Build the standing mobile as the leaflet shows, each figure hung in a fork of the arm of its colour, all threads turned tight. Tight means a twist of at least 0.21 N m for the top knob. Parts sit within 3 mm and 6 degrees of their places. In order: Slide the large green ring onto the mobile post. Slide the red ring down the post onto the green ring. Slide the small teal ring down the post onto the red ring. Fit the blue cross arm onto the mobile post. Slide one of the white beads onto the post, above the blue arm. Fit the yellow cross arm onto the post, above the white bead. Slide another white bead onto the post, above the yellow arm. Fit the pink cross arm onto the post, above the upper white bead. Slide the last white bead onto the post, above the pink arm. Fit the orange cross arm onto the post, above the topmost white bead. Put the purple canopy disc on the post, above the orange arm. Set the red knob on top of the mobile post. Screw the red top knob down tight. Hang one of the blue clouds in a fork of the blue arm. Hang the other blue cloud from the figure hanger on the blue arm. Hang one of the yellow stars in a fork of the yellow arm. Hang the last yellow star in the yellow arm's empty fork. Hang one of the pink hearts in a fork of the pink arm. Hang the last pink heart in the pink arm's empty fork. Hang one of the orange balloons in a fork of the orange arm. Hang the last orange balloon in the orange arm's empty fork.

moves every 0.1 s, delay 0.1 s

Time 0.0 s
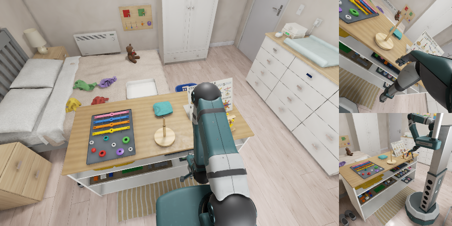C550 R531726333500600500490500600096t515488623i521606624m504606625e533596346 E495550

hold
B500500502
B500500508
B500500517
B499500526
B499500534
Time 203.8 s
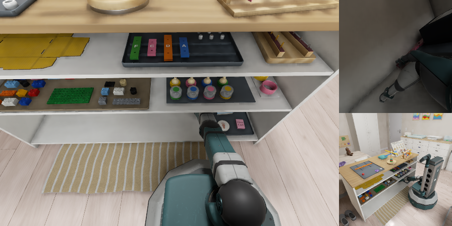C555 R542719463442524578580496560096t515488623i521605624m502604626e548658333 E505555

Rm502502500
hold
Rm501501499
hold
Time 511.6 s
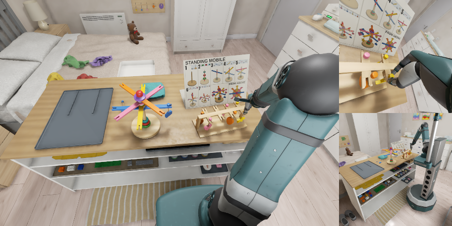C550 R603655382501600502549498587005t515530624i516556626m506544569e560543297 E494550

R506483475500504500500
R503470475500504500500
R498460477
R491455482
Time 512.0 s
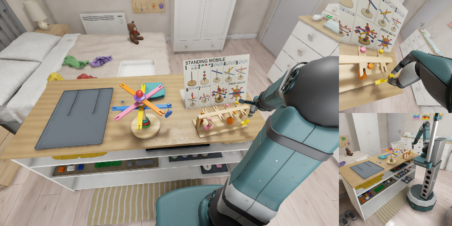C550 R604648373501600502553497585005t515530624i516556626m506544569e556539288 E494550

R483455489500498500500
R469462502500493500500
R457472513499489500500
R450482522499487500500
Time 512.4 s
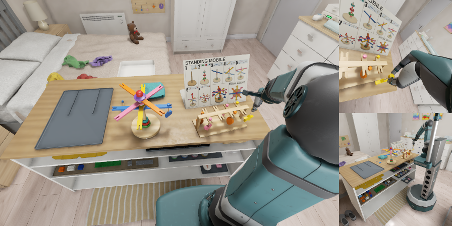C550 R598631368502600503550497586005t515530624i516556626m506544569e547535274 E495550

R447488526500486501500
R445493528500486501500
R445495529500486501500
R445497530500486500500t502505499i501496499m500500499
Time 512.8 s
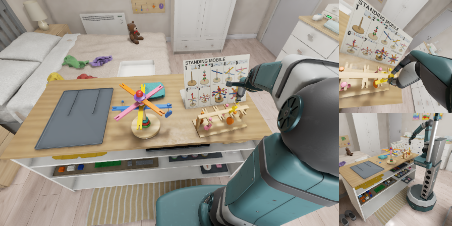C550 R578625377501600502533497594005t515530624i516556626m506544569e544535272 E494550

R445498530500486500500
R444500531500487501500
R444501531500488501500
R444501531501488501500
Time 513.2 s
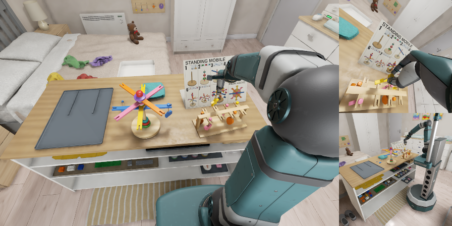C550 R557624389501600502515498599005t516530625i517557626m506544568e544536279 E494550

R444501530501488500500
R444502530501488500500
R444503530500489501500
R444503529500490501500
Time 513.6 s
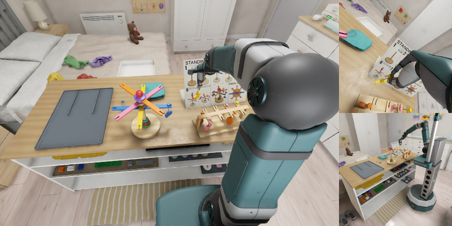C550 R536624401501600502498498600005t516530625i517557626m506544568e541538289 E495550

R444503528500490501500
R444503527501491501500
R444505527501491501500
R444506526501491500500
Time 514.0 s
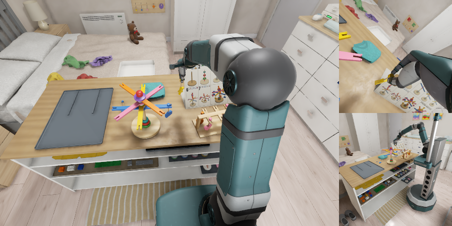C550 R514625412500600502484498599005t516530625i517557626m506544568e536543301 E494550

R443507524500491500500
R443509521500492501500
R444511517501492501500
R446513513501492501500
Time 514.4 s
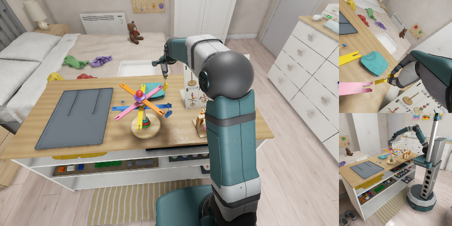C550 R492627422500600501472498596005t516530625i517557626m506544568e528550312 E494550

R452513507501493500500
R467512497501495500500
R482510488501497500500
R493505488
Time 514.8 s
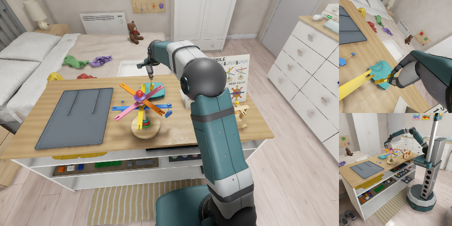C550 R474632425499600502463498593005t516530625i517557626m506544568e520557318 E494550

R498502495500500501500
hold
R500500500500500500500
R499499499
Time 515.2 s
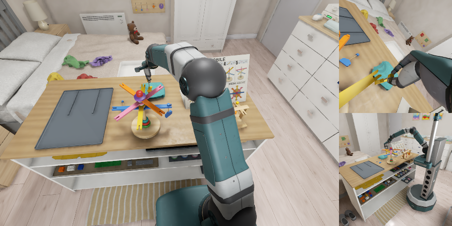C550 R472634422499600502462497592005t516530625i517557626m506544568e520556317 E495550

R491499499500498500500
R484500498500497500500
R482500495500497500500
R485499492500497500500
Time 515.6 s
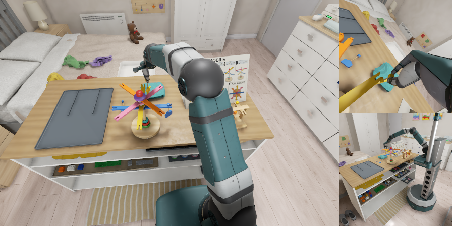C550 R469634422499600503460497592005t516530625i517557626m506544568e518557318 E494550

R492499489
R497500488500499500500
R499500488500499500500
R499500489
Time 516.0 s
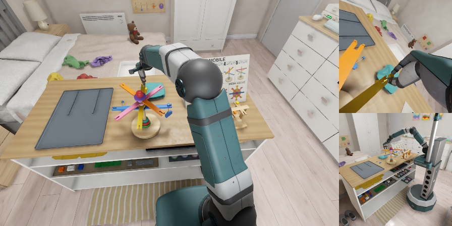C550 R465634418499600502457497590005t516530625i517557626m506544568e518556315 E495550

R500501490
R500501492
R500502495
R500503498500500500500
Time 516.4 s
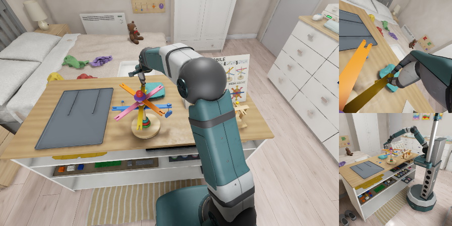C550 R465634414499600502456497590005t516530625i517557626m506544568e518553313 E495550

R500503500
R500502500
R500501500
hold
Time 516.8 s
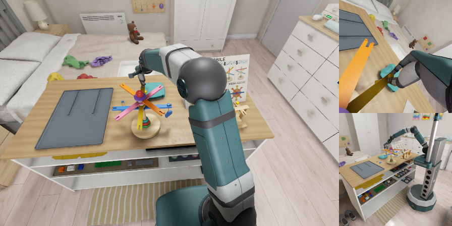C550 R465635413499600502456497590005t516530625i517557626m506544568e518553313 E494550

hold
Rt500504499i500496499
Rt500502500i500499500
Rt500499500i500501500
Rt500497500i500503500
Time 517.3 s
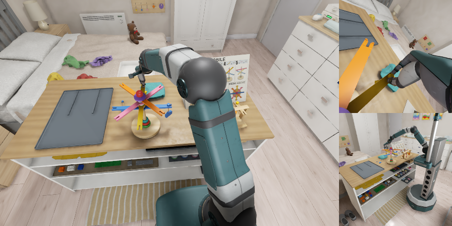C550 R465635413499600502456497590005t516530625i516557626m506544568e518553313 E494550

Rt500495500i500505500
Rt500493500i499510499m500500502
Rt500498500i499508499m500499503
Rt500501500m500499504
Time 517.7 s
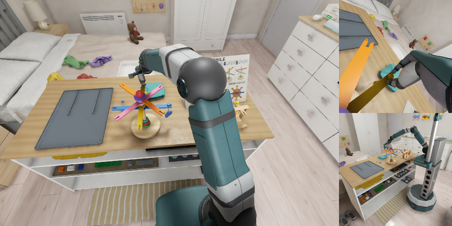C550 R465635413499600502456497590012t516526625i516562626m506544568e518553313 E494550

Ri499501500
Rm500500502
Rt499501500m500501502
hold
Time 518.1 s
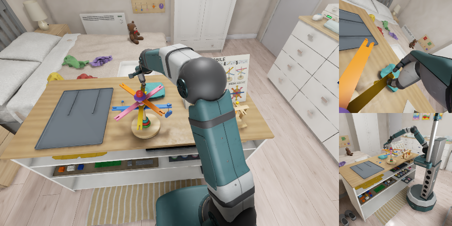C550 R465635413499600502456497590014t516526625i515567625m506542572e518553313 E494550

hold
R500489500m500500501
R502478500m500500501
R510473499500501500500
R522476497500503500500
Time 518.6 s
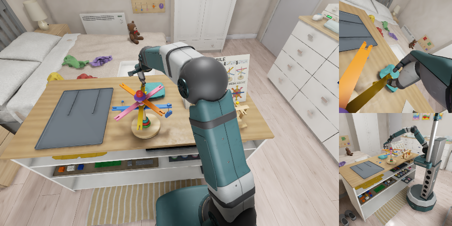C550 R465631413499600503456497590013t515527625i515567625m506543574e519552312 E495550

R537482496500505500500
R549489494500507500500
R555497493500509500500
R557503493499509500500
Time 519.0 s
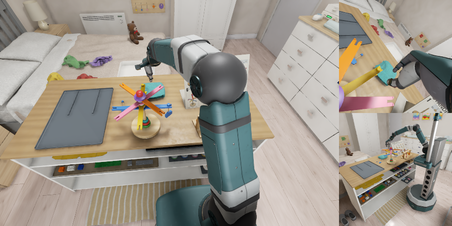C550 R478624412499600503462497593014t515527625i515567625m506543574e525547306 E495550

R558506493499510500500
R558508494499510500500
R558509494500510499500
R558510494500510499500
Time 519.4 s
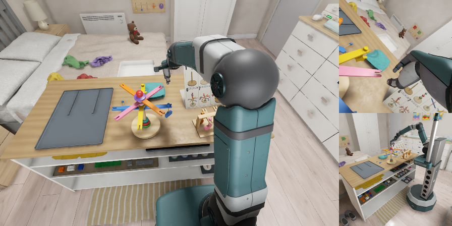C550 R501625409499600503476497597013t515527625i515567625m506543574e532543300 E495550

R558510493500510499500
R558510493500511500500
R558511493500511500500
R558511494500511500500
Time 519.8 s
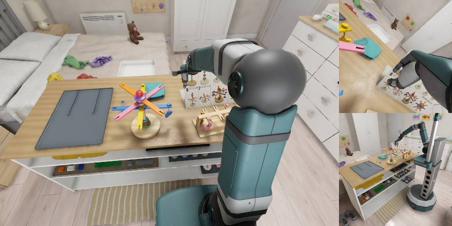C550 R523630406499600503490497599013t515527625i515567625m506543574e538540296 E494550

R558512494500511499500
R558512493499511500500
R558512493500512500500
R559512493500512500500
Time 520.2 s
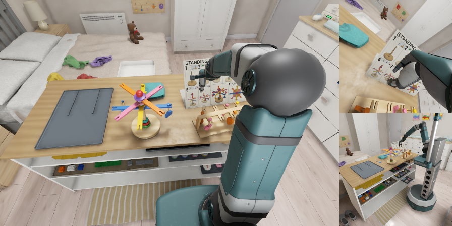C550 R546634403500600503506497600013t515527625i515567625m506543574e543540295 E495550

R559512493500511499500
R558513493500511499500
R557514493500511500500
R558514493500511500500
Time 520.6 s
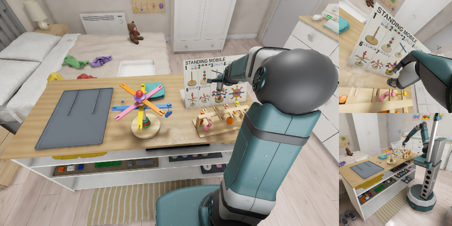C550 R568639400500600503522497597013t515527625i515567625m506543574e549541297 E494550

R557514494500511500500
R553513494500510500500
R542510495500508499500
R529507496500505499500
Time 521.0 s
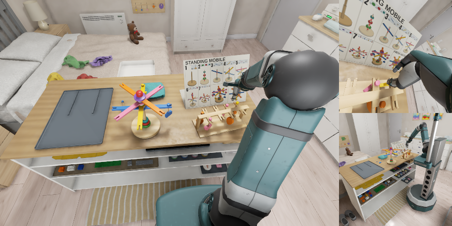C550 R590645398500600502537498593013t515527625i515567625m506543574e556544301 E494550

R516503497
hold
hold
hold
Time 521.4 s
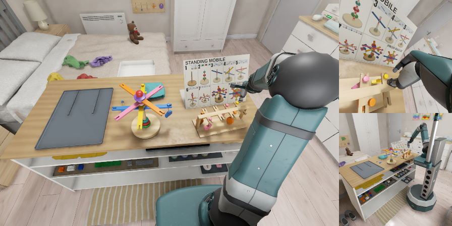C550 R598647397501600502541497591013t515527625i515567625m506543574e558545302 E494550

R500507503
R500514506
R500519506
R500518505
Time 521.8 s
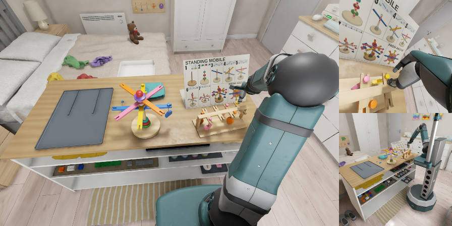C550 R598651398501600502541497591013t515527625i515567625m506543574e559546304 E495550

R500515502
R500511502
R500507500500500500500
hold
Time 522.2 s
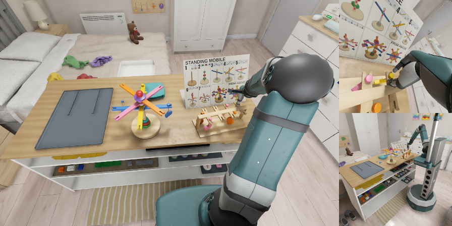C550 R598656399501600502541497591013t515527625i515567625m506543574e561549308 E495550

R499500500
Rt500506500i500495500
hold
Rt500506500i500494500
Rt500506500i500499500
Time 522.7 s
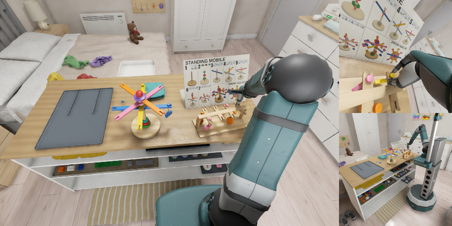C550 R598657399501600502541497591008t515531625i515564626m506543574e561549308 E495550

Rt500505500
Rt500506499
Rt500503499i501494499
Rt500503498i501492498m500500497
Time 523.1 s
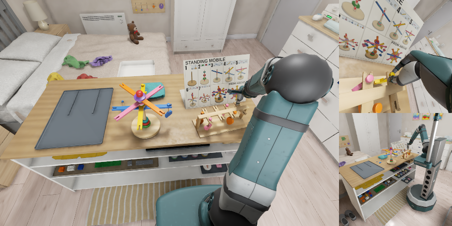C550 R598657399501600503541497591003t515536625i515564626m506543574e561549308 E495550

Ri501491498
Rt500503499i501492498m500500497
Rm500500497
Rm500500497
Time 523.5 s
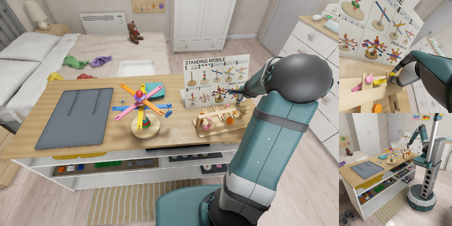C550 R598657400501600503541497591002t515536624i515563626m506543572e561549308 E494550

hold
hold
R500498500
R500496500
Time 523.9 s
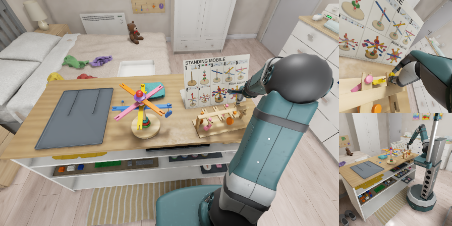C550 R598657399501600502541497591003t515535624i515562626m507544569e561549308 E495550

R500495501
R500497502
R498498508500499500500
R496498515500498500500
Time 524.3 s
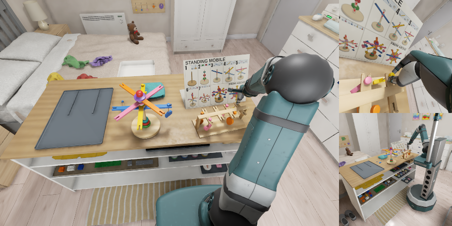C550 R598655400501600502541497591003t515535625i515561625m507544569e561548308 E495550

R494491522500497500500
R493482525500497500500t501505499i501496499m500500499
R494466521500497500500
R496454514
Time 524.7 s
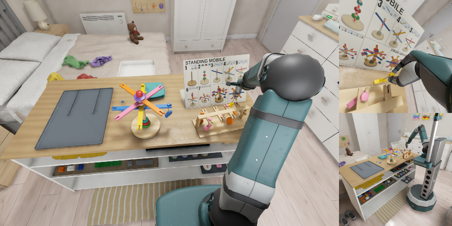C550 R595650409501600502537498593003t515535625i516561626m507544568e560550310 E495550

R496445507
R493444502500499500500
R481450495500497500500
R467458487500495500500
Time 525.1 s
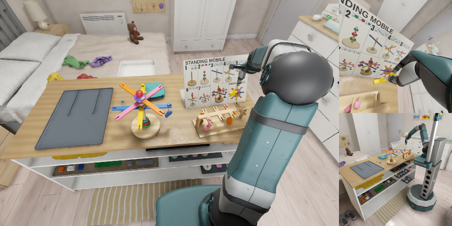C550 R593628411501600502536497593003t515535625i516561626m507544568e557546305 E495550

R456468481500493500500
R450475479500492500500
R448479479500491500500
R448479479500491500500
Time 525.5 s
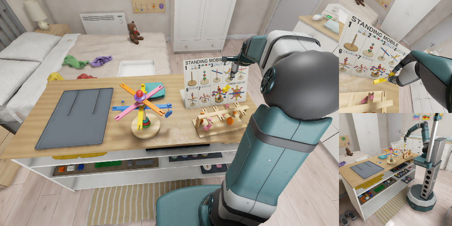C550 R576616404501600503526497596003t515535625i516561626m507544568e550540293 E495550

R447479478499491501500
R447479478499490501500
R447480478499489500500
R447481478500489500500
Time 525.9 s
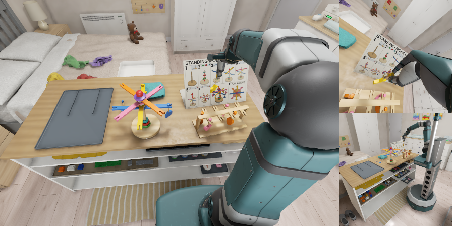C550 R555607395501600503513497599003t515535625i516561626m507544568e544536280 E495550

R447484477500489501500
R447485477500489501500
R447486476499488501500
R448487475499488501500
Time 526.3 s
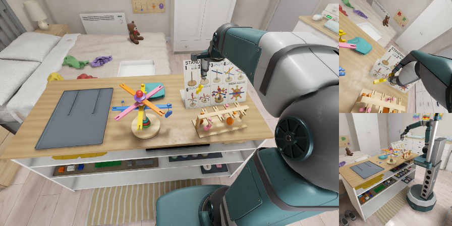C550 R535600385500600504497497600003t515535625i516561626m507544568e542534268 E494550

R448489475499487501500
R448491474500487501500
R449493474500487501500
R449494473500486501500
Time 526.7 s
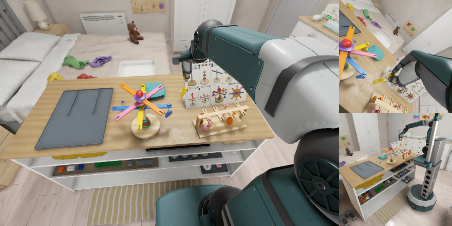C550 R515596375500600503480497598003t515535625i516561626m507544568e542535260 E494550

R449495472499486500500t502505498i500496499
R450496472499486500500
R450497472499486501500
R450497471500486501500
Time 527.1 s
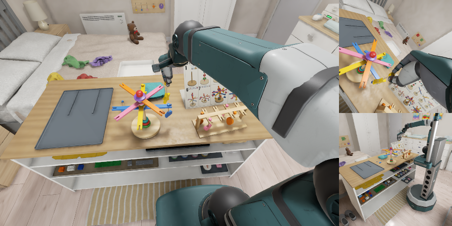C550 R497594364500600503461497592003t516535624i515561626m507544568e545535256 E495550

R452501471500486501500
R456507471500487501500
R470520476499491501500
R486532482499495500500
